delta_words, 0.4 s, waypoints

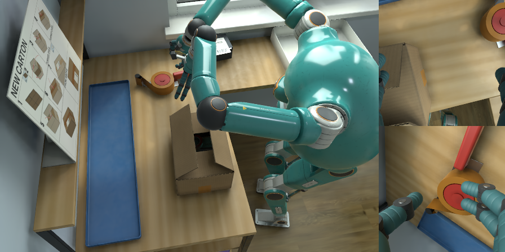R -79 993 1086, -40 88 26, 52 45 -73, 46, tips 0 -32 145, 12 31 147, -12 31 146. L -42 899 855, -34 94 5, 13 0 99, 126, tips 0 75 145, 12 -74 147, -12 -74 147. Base. Camera 1144, -2 81 58, 100 2 0

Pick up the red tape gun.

R right 12 down 14 away 13 tipnear 7 cw 14 tipright 20t500500500m500500501 L right 0t500500500i500500500m500500500 B500500500
